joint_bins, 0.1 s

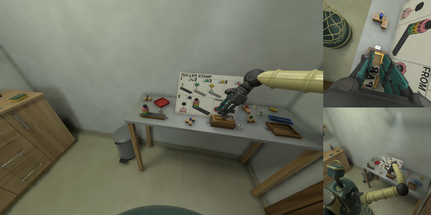R joints 145 57 33 107 -48 -63 -55, 689 -333 911, 5 36 -93, 99 -14 0, 24. Torso joints 451. Camera 138 5 1316, 81 5 -58, 6 -100 0

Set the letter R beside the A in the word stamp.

128 128 128 128 128 128 128 37 128
